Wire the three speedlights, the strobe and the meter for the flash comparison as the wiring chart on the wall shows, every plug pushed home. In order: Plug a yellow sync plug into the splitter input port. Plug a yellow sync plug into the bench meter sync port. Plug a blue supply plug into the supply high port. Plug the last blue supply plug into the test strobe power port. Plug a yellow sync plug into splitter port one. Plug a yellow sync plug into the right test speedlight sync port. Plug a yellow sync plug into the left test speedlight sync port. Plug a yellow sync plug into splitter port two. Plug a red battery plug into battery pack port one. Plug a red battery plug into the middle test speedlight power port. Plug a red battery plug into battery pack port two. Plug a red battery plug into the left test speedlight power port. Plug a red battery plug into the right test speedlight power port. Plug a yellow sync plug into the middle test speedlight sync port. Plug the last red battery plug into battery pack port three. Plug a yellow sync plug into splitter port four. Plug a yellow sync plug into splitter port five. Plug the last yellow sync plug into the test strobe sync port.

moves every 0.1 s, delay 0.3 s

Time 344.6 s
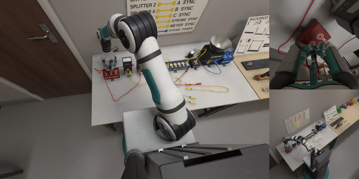C564 R453674380499596471500471404007t500488642i510496642m507508642r493509642l489496642e503559327

hold
hold
hold
hold
R500502499
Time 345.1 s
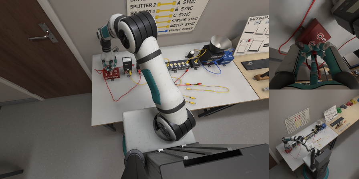C564 R453674380499596471500471404007t500488642i510496642m507508642r493509642l489496642e503559327

R500505498
R500506498
R501504499
R501503499
R501503499
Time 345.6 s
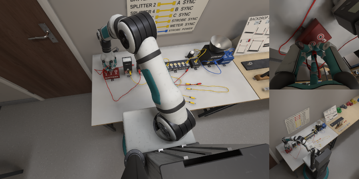C564 R453675380499596471500471404007t500488642i510496642m507508642r493509642l489496642e502559328

R501503499
R501504499
hold
hold
R502502499
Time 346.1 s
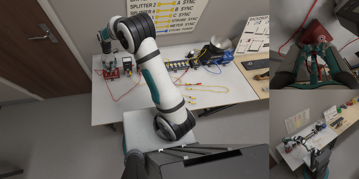C564 R453677380499596471500471404007t500488642i510496642m507508642r493509642l489497642e502560328

hold
hold
R501504499500501499500
R501507499
R501509498500500500500
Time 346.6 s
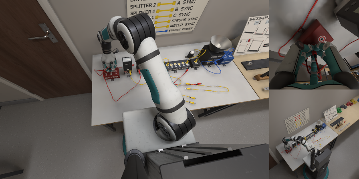C564 R453678380499596471500471404007t500488642i510496642m507508642r493509642l489497642e502561329

R502511498
R502512498
R502511499
hold
hold
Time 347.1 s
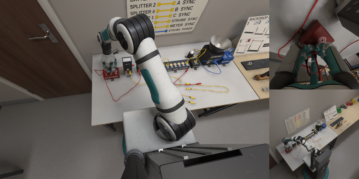C564 R453679380499596471499471404007t500488642i510496642m508508642r493509641l489497642e501562330

R502506498
R502501498
R502498498
R502496499
hold
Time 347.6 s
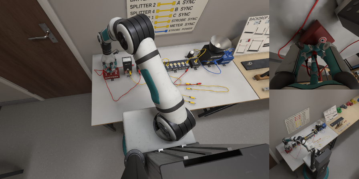C564 R452679381499596471499471404007t500488642i510496642m507508642r493509642l489497642e501562330

hold
R501500499
R501503499i471511474r518475475l530510474
Rt500515490i478508483m485482483r514481483l523507483
Rt500502499i494503497m495496497r504495497l506502497
R501501499t500493504i507499504m503507504r496506504l493498504
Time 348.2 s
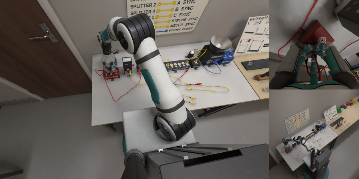C564 R453679380499596471499471404007t500488642i510495642m508508642r493509642l489497642e502561329

R502501499t500492504i509498505m504508505r495508505l492497504
R502500498t500492504i510498504m505508504r495508504l491496504
R501497498t500492504i505498502m503504502r497504502l495498502
R501494499t500492504i502499501m501501500l499499500
R501491500t500491503i501499500m501501500r499501500l499500500
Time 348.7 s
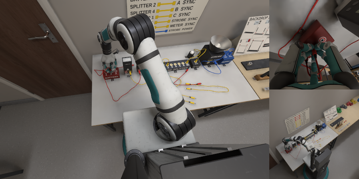C564 R453679380499596471499471404016t500485644i515495645m510513645r490513645l484495645e501561329

R501487499t500491502i503499500m502503500r498502500l497499500
R501484499t500500499i501500500m501501500r499501500l499500500
R501483499t500500499i504499500m502503500r498503500l496499500
R501484499t500499499i505499500m503504500r497504500l495498500
R501489499t500497499
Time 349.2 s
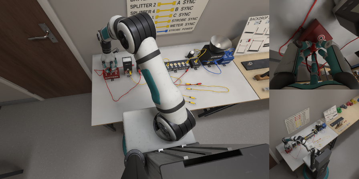C564 R453676380499596471499471404031t500474648i521493647m513518647r487518647l479493647e502559328

Ri503499500l497499500
hold
hold
R501492502
R501483505
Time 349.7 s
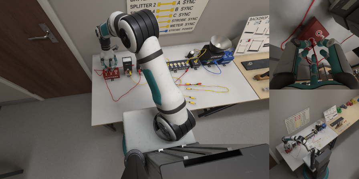C564 R453670380499596471499471404039t500472647i526492647m516522647r484522647l474491647e504557326

R501472508501500501500
R501469508502500501500t500501500i498501500m499498500r501498500l502501500
R502479504504501502500t500505500i496501500m497497500r502497500l504501500
R502495499505501503500t500508497i489503495m493491495r507491495l511504495
Rt500501500i499500500m499499500r501499500l501500500
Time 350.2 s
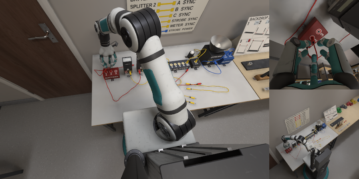C564 R453664382499596471499471404040t500472646i527492647m516522647r484522647l474491647e505555325

Rt500499500i500500501m500499500r500500501l499500500
Rt500508496i488504494m493490494r507490494l511504494
Rt500499501i501500501m501501501r499501501l499500501
Rt500501500i496501498m498498499r502497498l503501499
R502495499t500495503i507498504m505506504r496506504l493498504e500497500
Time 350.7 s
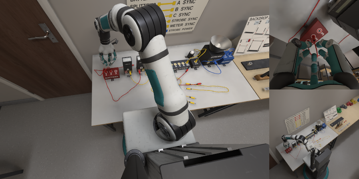C564 R453659383496597477499477403030t500476646i522493646m513518646r487518646l478493645e507552322

R502488499t500498501m503504502r497504502e500490501
R501481499t500499501e500483501
R501476499e500479500
R501473499e500478499
R501475500i501500500e500479500
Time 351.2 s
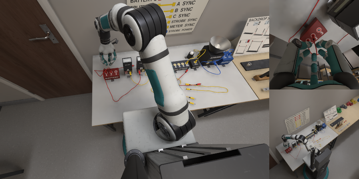C564 R453659383496597477499476403028t500477646i520493646m513517646r487517646l479493646e507551322

R501477500e500480501
R501478499e500480501
R501479499e500480501
R501479499e499480501
R501478499e500479501
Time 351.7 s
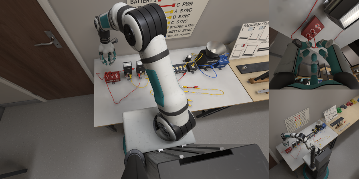C564 R453657383496597477499477403031t500477646i522493647m514519646r486519647l478493646e507552322

R501477499e500479500
R501479499e500480501
R502485499e498482503
R502493499
R501498499
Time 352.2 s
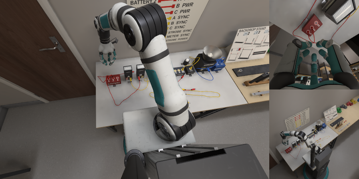C564 R453657383496597477499477403031t500477646i523493647m514519646r486519647l478493646e507552322

hold
hold
hold
R504498510502506500500
R508498522503512499500
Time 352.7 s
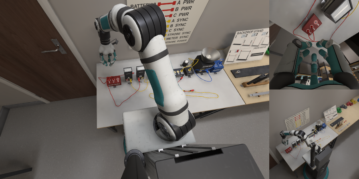C564 R453659383496597477499476403031t500477646i523493647m514519646r486519647l478493646e507552322

R515503532503520497500
R520509535503525495500
R525515533503528494500
R526519528503528494500
R528522523502528494500
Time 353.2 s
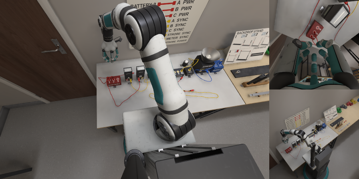C564 R456660392494598480482480404031t500477646i523493647m514519646r486519647l478493646e508554326

R529524520501528493500
R530527517500528493500
R530529514500528493500
R531531510500528492500
R532533506500528492500
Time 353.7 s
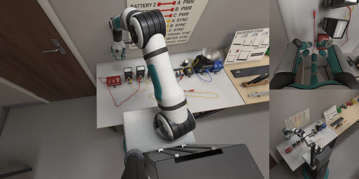C564 R471672408498599486430488429031t500477646i523493647m514519646r486519647l478493647e511561334

R532536499499528492500
R531537492498526491500
R524530488498520492500
R516521487498512495500
R509510490498506497500
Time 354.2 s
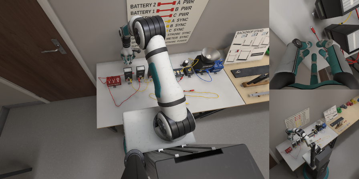C564 R488691411504598483403500474031t500477646i523493647m514519646r486519647l478493647e514570342

R504503496
R501499499500500500500
hold
hold
hold
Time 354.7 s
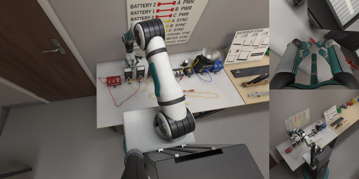C564 R493699407508597479401506490031t500477646i523493647m514519646r486519647l478493647e515574345

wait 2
R501487499501498501500t500496500i503499500m502503500r498503500l497499500
R501473499503496502500t500493500i507498500m504506500r496506500l493497500
R501457499505490504500t500492500i507497500m505507500r495506500l492497500
R501449498507483506500
R502456498507477506500i503499500l497499500
R502471499506472505500
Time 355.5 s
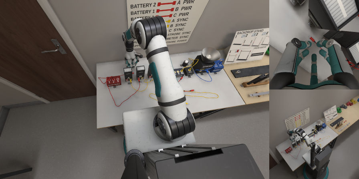C564 R493694406508598481401505487037t500473646i525492647m515521646r484521646l475492646e516569342

R501484500504470504500r500501500
R501490499504471504500
R501490498504476503500
R502487499504483502500
R501491499502491501500
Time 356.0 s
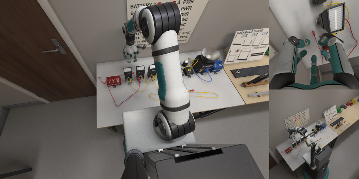C564 R493675407503600495416500446048t500468646i530490647m519526646r481525647l469490646e520554332

hold
hold
hold
B500499500
B500491500
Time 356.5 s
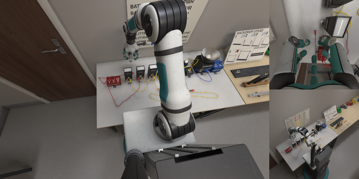C564 R493671407500600500433500426049t500468646i530490647m519526646r481526647l469490646e521550328

B500477500
B500462500
B500450499
B500444499
B500444500
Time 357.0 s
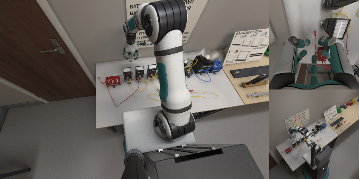C564 R494671407501600500433500426049t500468646i530490647m519526646r481526647l469490646e525550328

B500451500
B500462500
B500477499
hold
hold
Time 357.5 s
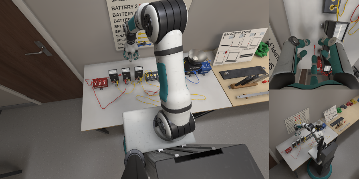C564 R493672407500600500433500426049t500468646i530490647m519526646r481526647l469490646e520550328

hold
hold
hold
hold
hold
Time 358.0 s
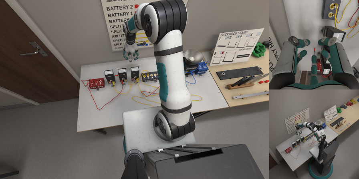C564 R493671407500600500433500426049t500468646i530490647m519526646r481526647l469490646e521550328

hold
R495499508502497501500
R488500517504492501500
R477509522504485501500
R468519521504479501500
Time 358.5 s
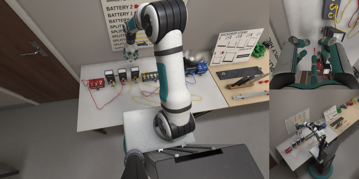C564 R493671407500600500433500426049t500468646i530490647m519526646r481526647l469490646e521550328

R463529514504475501500
R464533506503474500500
R466536499502475500500
R468538493501476500500
R470540487500477499500
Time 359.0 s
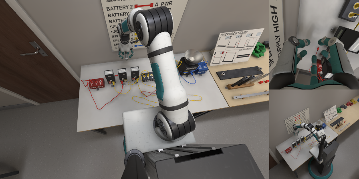C564 R480679417498600506458504409049t500468646i530490647m519526646r481526647l469490646e514560335

R473540483499478499500
R477539478498479499500
R482537474498481499500
R488529474498486498500
R494519479498491499500
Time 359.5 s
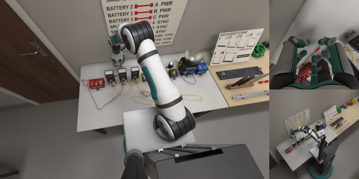C564 R462700413498600505501505400049t500468646i530490647m519526646r481526647l469490646e503574340

R499509488498495500500
hold
R501499500500500500500
hold
hold
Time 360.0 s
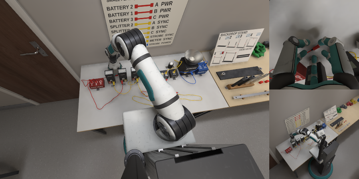C564 R457714402500600500524500403049t500468646i530490647m519526646r481526647l469490646e497581340

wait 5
R501498498
R501500497
R500509497
R501518498
R501517500
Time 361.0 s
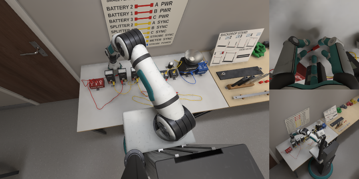C564 R457714402500600500524500403049t500468646i530490647m519526646r481526647l469490646e497581340

R501512501
R499505505
R499501509
R498498512
R498499513
